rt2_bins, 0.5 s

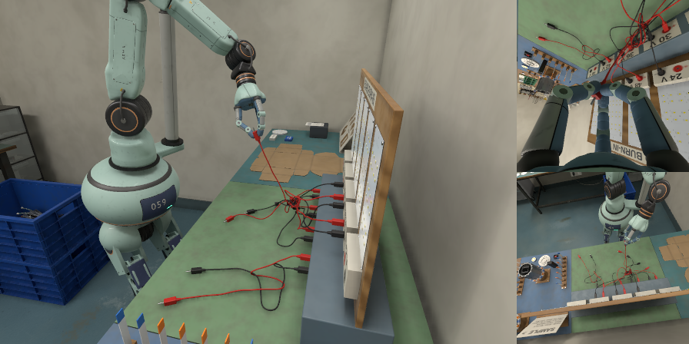R 383 140 315, 47 -33 -82, 76 62 19, 3, tips 0 -12 145, 3 2 142, -11 7 146. Base. Camera 860 -543 556, -52 75 -40, 82 57 -1

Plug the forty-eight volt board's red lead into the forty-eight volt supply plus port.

0 124 126 137 128 128 128 233 128 128 128 129 129 129 128 127 128 128 128 128
